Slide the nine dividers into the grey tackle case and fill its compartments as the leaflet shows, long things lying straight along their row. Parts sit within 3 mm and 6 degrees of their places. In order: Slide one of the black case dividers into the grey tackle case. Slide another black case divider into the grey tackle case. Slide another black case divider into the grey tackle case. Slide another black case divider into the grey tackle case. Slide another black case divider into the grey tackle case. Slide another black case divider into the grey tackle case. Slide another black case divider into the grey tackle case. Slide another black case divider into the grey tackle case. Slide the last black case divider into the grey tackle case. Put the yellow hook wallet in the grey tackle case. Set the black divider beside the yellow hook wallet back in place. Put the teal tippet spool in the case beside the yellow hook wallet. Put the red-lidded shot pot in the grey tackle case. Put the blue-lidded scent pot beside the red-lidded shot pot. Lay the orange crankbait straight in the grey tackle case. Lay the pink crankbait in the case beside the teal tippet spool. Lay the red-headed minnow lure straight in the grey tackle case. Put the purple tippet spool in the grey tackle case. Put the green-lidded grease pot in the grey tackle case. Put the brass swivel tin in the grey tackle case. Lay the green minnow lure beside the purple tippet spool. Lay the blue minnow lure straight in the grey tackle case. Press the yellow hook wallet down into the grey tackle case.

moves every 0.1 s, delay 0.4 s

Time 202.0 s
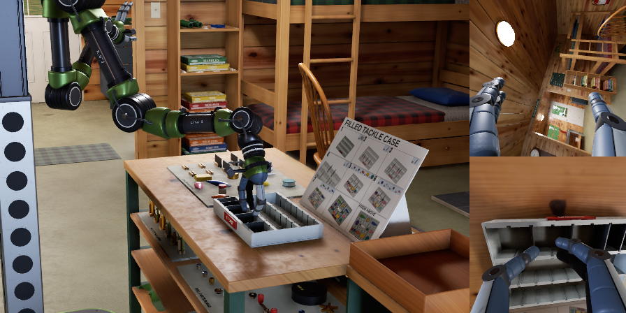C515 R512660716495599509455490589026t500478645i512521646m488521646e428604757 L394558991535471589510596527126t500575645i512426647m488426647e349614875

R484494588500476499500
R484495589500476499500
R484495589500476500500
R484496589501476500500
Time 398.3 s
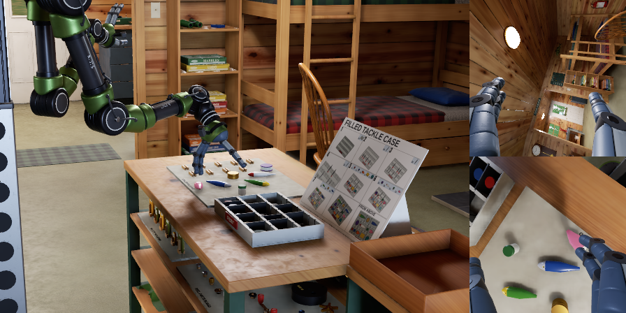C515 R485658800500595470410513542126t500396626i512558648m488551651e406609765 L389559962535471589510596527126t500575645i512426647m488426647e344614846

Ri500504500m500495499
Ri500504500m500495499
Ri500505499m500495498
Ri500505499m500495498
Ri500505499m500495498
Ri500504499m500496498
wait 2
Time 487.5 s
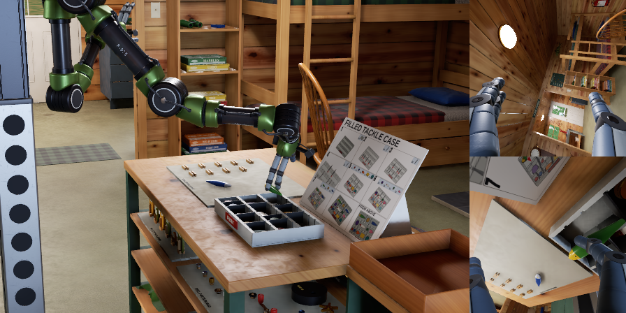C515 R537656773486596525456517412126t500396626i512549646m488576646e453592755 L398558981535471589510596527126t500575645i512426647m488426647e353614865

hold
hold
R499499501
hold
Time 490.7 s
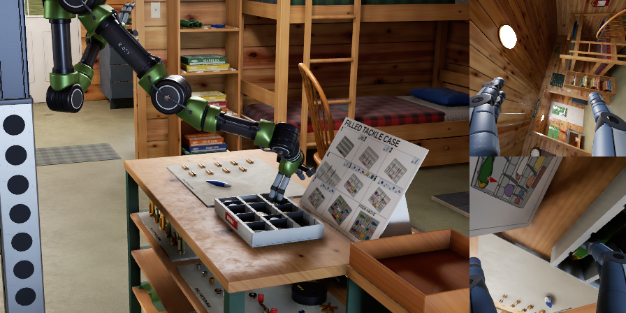C515 R540669772491596526445517418126t500396626i512549646m488576645e455589754 L398558981535471589510596527126t500575645i512426647m488426647e353614865

Rm500508496
Ri500496500m500503498
Ri500497501m500499501
Rm500497502
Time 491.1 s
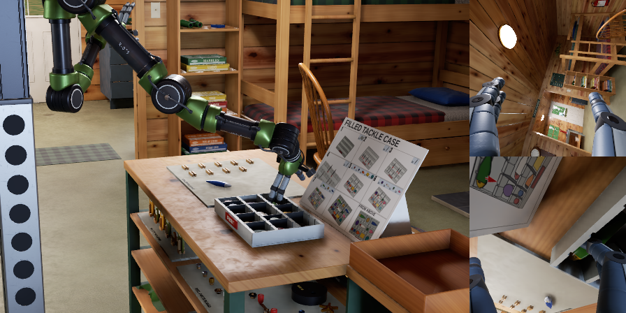C515 R540670772491596526445517418126t500396626i512549646m488577645e455589754 L398558981535471589510596527126t500575645i512426647m488426647e353614865

Ri500498501m500495503
Rm500497502
Ri500499500m500499500
Ri500499499m500501499
Ri500500499
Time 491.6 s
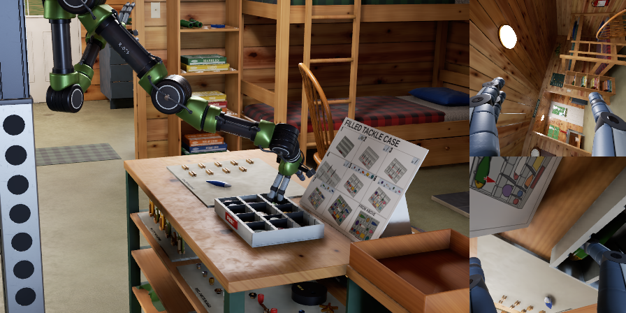C515 R540670772491596526445517418126t500396626i512546647m488581644e455589754 L398558981535471589510596527126t500575645i512426647m488426647e353614865

Ri500501499
hold
hold
R498495500i500499500
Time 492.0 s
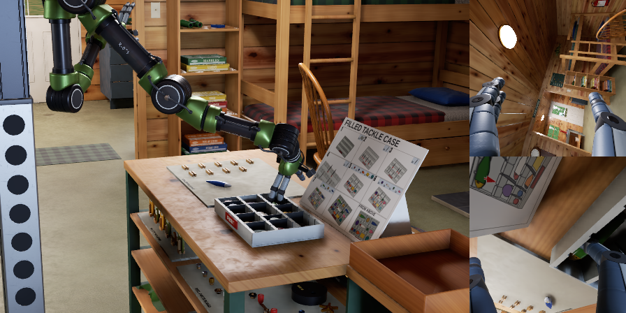C515 R540670772491596526445517418126t500396626i512546647m488578645e455589754 L398558981535471589510596527126t500575645i512426647m488426647e353614865

R498489500i500498500
R498482500i500498501
R499475500i500498501
R499466500
R499462500i500499500
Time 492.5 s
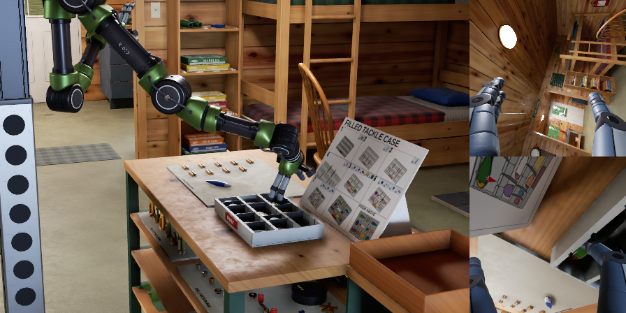C515 R540669772491596526445517418126t500396626i512547646m488579644e455589754 L398558981535471589510596527126t500575645i512426647m488426647e353614865

R499470500
R499482500i500500499
Ri500501500
hold
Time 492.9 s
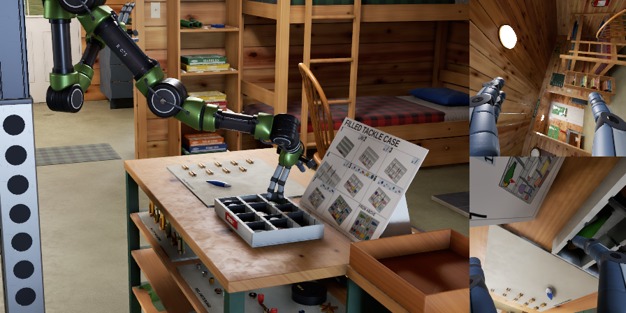C515 R540661772491596526445517418126t500396626i512546647m488579644e452592755 L398558981535471589510596527126t500575645i512426647m488426647e353614865

hold
B500499500
B500491500
B500477500
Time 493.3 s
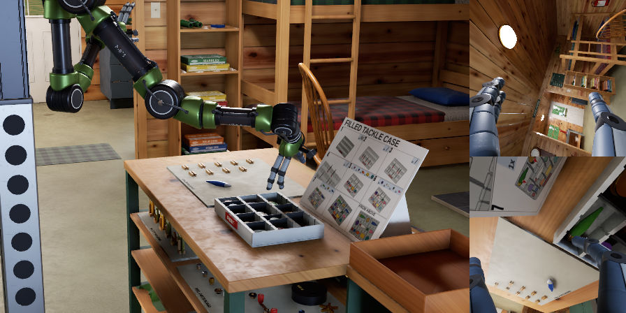C515 R540655772491596526445517418126t500396626i512546647m488579644e451593755 L398558981535471589510596527126t500575645i512426647m488426647e353614865

B499463500
B499459500
B499466499
B500481499
hold
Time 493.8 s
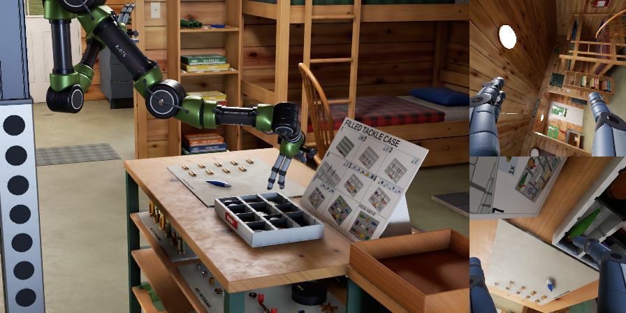C515 R541655770491596526445517418126t500396626i512546647m488579644e452593751 L398559979535471589511596527126t500575645i512426647m488426647e354614862

hold
hold
hold
hold
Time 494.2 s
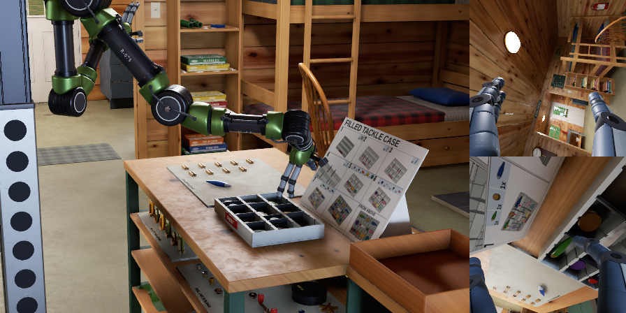C515 R547656753491596527445518419126t500396626i512546647m488579644e456593738 L405557961535470589510595528126t500575645i512426647m488426647e359614849

hold
hold
hold
hold
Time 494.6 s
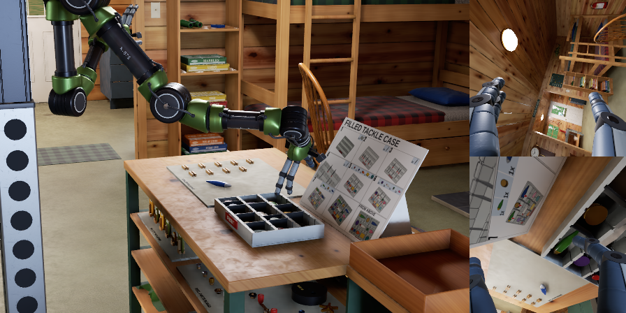C515 R545655758491596526445517418126t500396626i512546647m488579644e456593739 L403559967535471589511596527126t500575645i512426647m488426647e359614849

hold
hold
hold
R492495508500497500500
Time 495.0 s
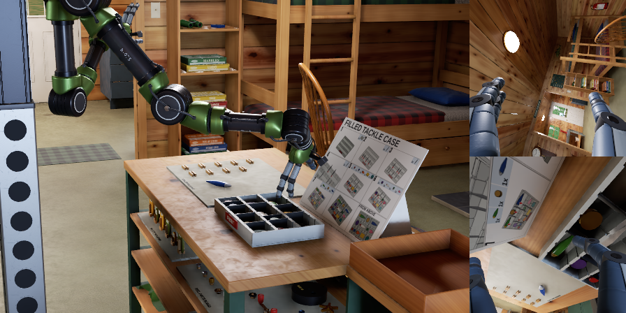C515 R546656755491596527445517418126t500396626i512546647m488579644e456593738 L404558964535471589510596528126t500575645i512426647m488426647e359614849

R483491519500494500500
R470488536500490500500
R459488548500486500500
R451490558500483500500
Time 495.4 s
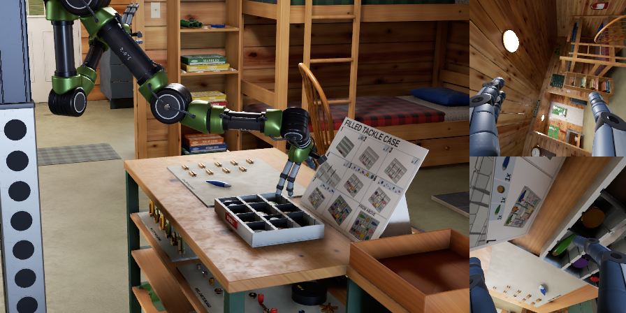C515 R546655756491596526445517418126t500396626i512546647m488579644e456593739 L404559965535471589510596527126t500575645i512426647m488426647e359614849

R448492562500482500500
R446494564500481500500
R446497564501481500500
R446499564501481501500
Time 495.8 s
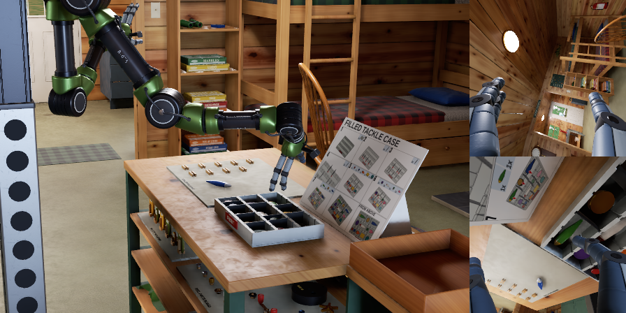C515 R539652765489596525453517414126t500396626i512546647m488579644e450598743 L404558965535471589510596527126t500575645i512426647m488426647e359614849

R446502564501481501500
R446505565501481501500
R446508564501481501500
R447510563501481500500
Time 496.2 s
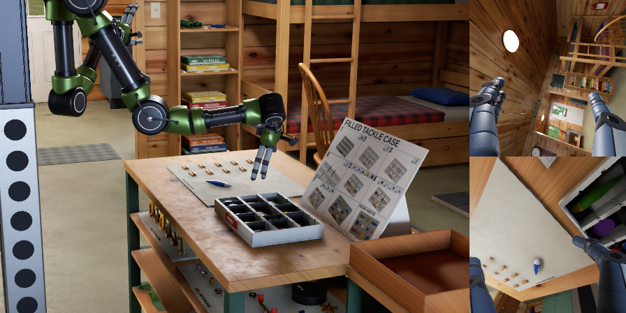C515 R522650785485596522472517406126t500396626i512546647m488579644e439604750 L404558965535471589510596527126t500575645i512426647m488426647e359614849

R450511559500482500500
R457512550500485500500
R467513538500489500500
R479510523501493500500
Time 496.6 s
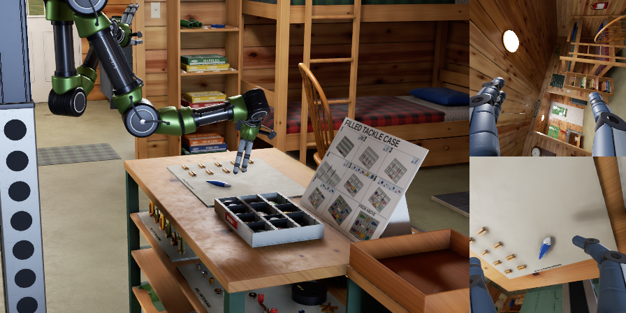C515 R505652806480596518492517402126t500396626i512546647m488579644e432607756 L404559965535471589510596527126t500575645i512426647m488426647e359614849

hold
hold
hold
hold
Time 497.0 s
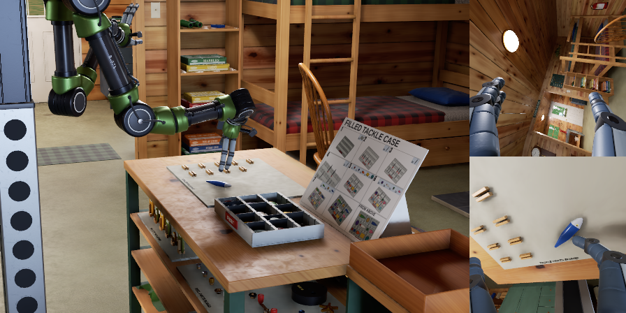C515 R490656823477596514510516402126t500396626i512546647m488579644e427608761 L404559965535471589511596527126t500575645i512426647m488426647e359614849

hold
hold
hold
hold
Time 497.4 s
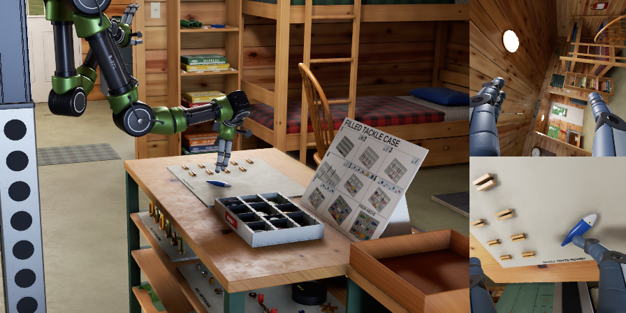C515 R488657826477596514513517402126t500396626i512546647m488579644e427608762 L404559965535471589510596527126t500575645i512426647m488426647e359614849

Ri500490500m500495503
hold
Rm500496502
hold
Rm500499500
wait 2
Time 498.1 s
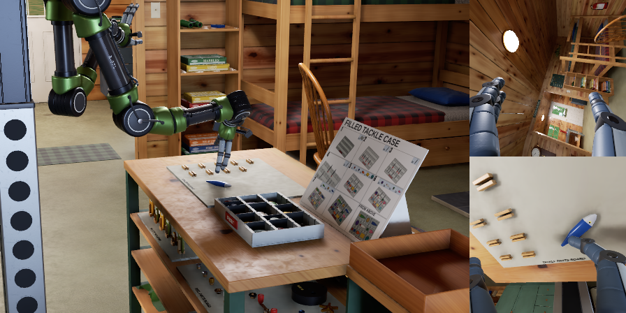C515 R488657826477596514513517402126t500396626i512538647m488576646e427608762 L404559965535471589510596527126t500575645i512426647m488426647e359614849

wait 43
Rm500501500
hold
hold
hold
hold
hold
hold
hold
hold
R499508500
R499516500
R499524500500500501500
R499525500
R499522500
R499517500500501500500
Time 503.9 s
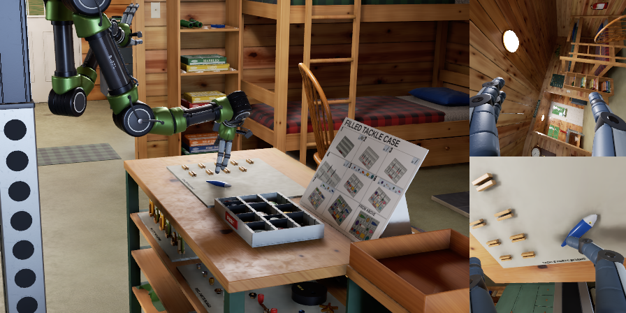C515 R488658826476596514513517402126t500396626i512537647m488575647e427608762 L404559965535471589511596527126t500575645i512426647m488426647e359614849

R499512500
R499508500
R500504501
R501502502
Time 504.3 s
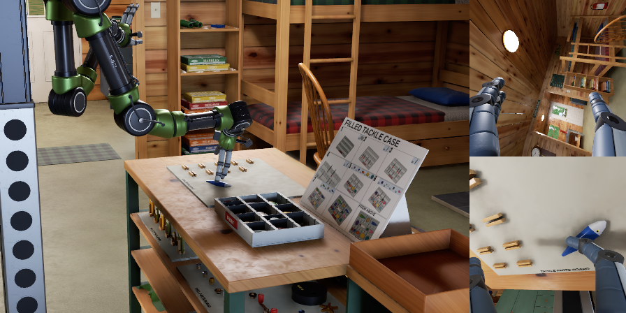C515 R488665827475596514513517402126t500396626i512537647m488575647e427608762 L404559965535471589510596527126t500575645i512426647m488426647e359614849

hold
hold
hold
hold
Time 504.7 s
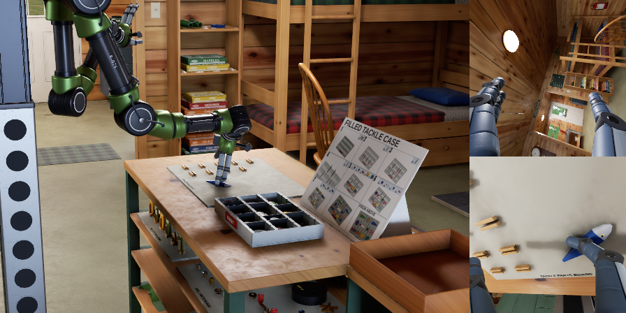C515 R488669827476596514512517402126t500396626i512537647m488575647e427608762 L404559965535471589511596527126t500575645i512426647m488426647e359614849

Ri500508500m500500499
hold
Ri500508500
Ri500508500
Ri500508500
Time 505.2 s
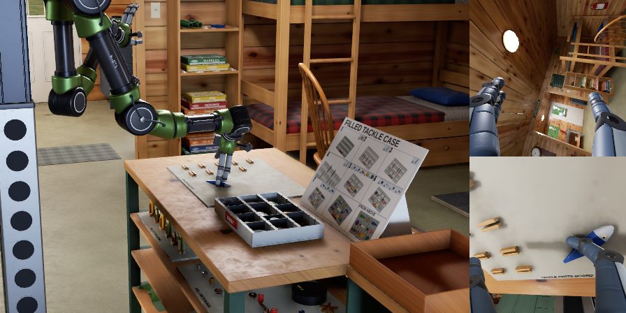C515 R488669827476596514512517402126t500396626i512537647m488575647e428608763 L404559965535471589510596527126t500575645i512426647m488426647e359614849

Ri500508500
Ri500508499m500498501
Ri500508499m500497502
Ri500508499m500497502
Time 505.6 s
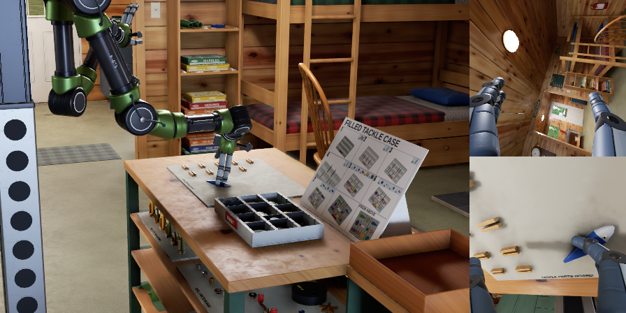C515 R488669827476596514512517402126t500396626i512545647m488575646e428608763 L404559965535471589510596527126t500575645i512426647m488426647e359614849

Ri500508499m500497502
Rm500495502
Ri500508499m500493503
hold
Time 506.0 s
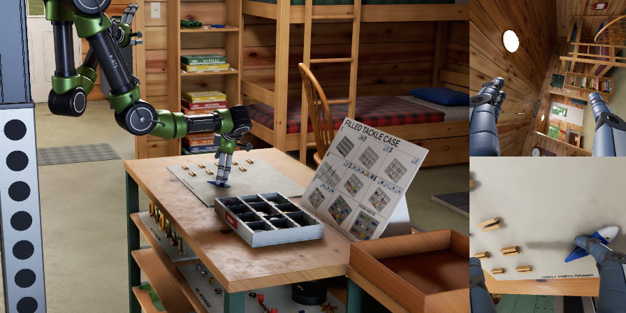C515 R488669828476596514512517402126t500396626i512549647m488577645e428607763 L404559965535471589511596527126t500575645i512426647m488426647e359614849

hold
R499497499
R499493499
R499486499
R499481499
R499475499
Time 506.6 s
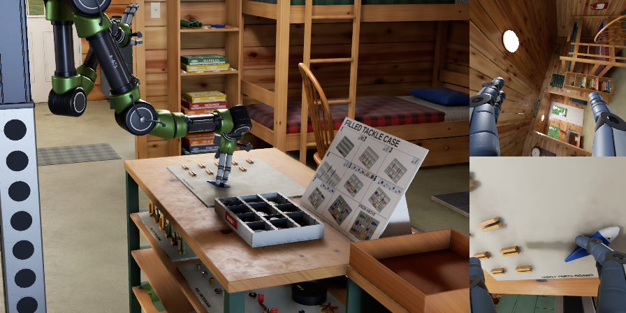C515 R488669827476596514512517402126t500396626i512550646m488578645e428607763 L404559965535471589511596527126t500575645i512426647m488426647e359614849

R500471498500499500500
R503474490500494500500
R508480480500489500500
R514486465500480500500
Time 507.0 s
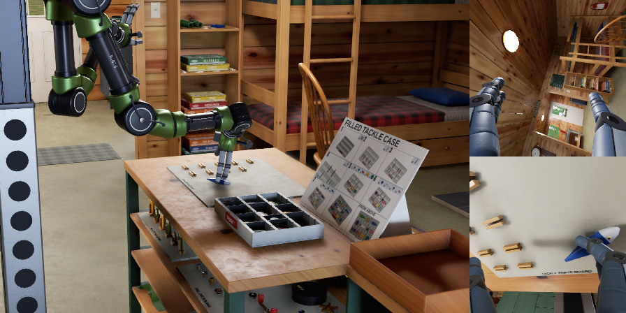C515 R488666827476596514512517402126t500396626i512550646m488578645e428608762 L404559965535471589510596527126t500575645i512426647m488426647e359614849

R520488452500474499500
R523489442501470495500
R524490437502471490500
R524491434502475479500
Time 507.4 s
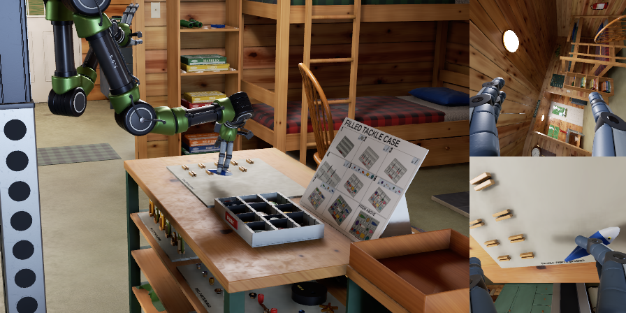C515 R489658825475596513517517403126t500396626i512550646m488578645e428607762 L404559965535471589511596527126t500575645i512426647m488426647e359614849

R523491433502480468500
R521492433499481461500
R520493433495479459500
R521495434487473460500
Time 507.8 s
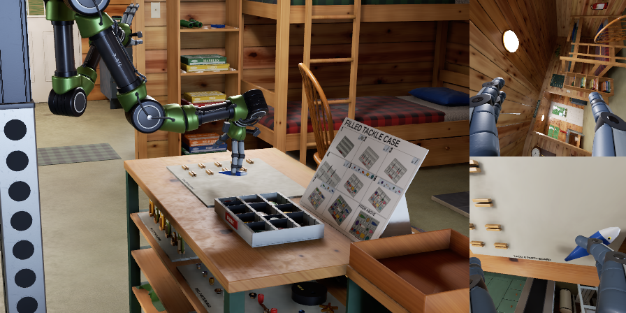C515 R495655811476597507541517411126t500396626i512550646m488578645e435605760 L404559965535471589510596527126t500575645i512426647m488426647e359614849

R522497434479467463500
R524498435471460469500
R524499435465455476500
R525500435461451486500
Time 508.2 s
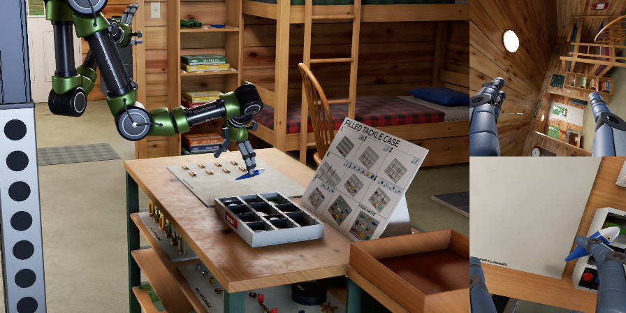C515 R504652787513599506566496425126t500396626i512550646m488578645e425610753 L404558965535471589511596527126t500575645i512426647m488426647e359614849

R525501434458451496500
R525501434459453507500
R526502435461458516500
R528503435467464524500
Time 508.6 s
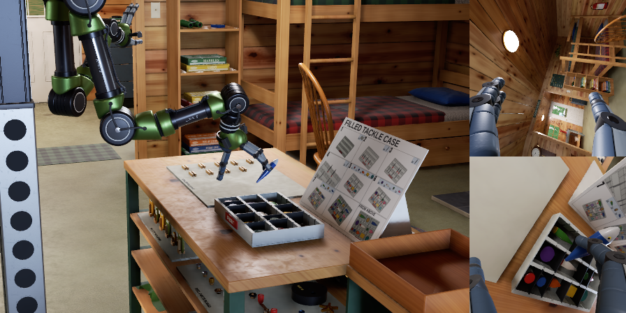C515 R513651766548587495580453463126t500396626i512550646m488578645e417612750 L404559965535471589510596527126t500575645i512426647m488426647e359614849

R529504435472469530500
R528504437479475535500
R527504440485480539500
R525504442490481536500
